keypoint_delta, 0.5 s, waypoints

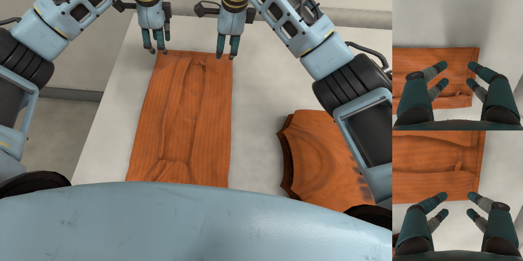R 87 386 438, 1 99 10, 10 -10 99, 35, tips 18 -26 131, 19 26 131, -19 26 131, -19 -26 131. L -108 386 458, 1 99 10, 10 -10 99, 36, tips 18 26 131, 19 -26 132, -19 -26 131, -19 26 131. Base. Head 6 66. Camera 1281, 0 91 40, 100 0 0

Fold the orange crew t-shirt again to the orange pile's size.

R505537549499497475499507484t500498500i500503500m500502500r500498500 L504537549498507485497497475t500502500i500498500m500497500r500503500 E500500
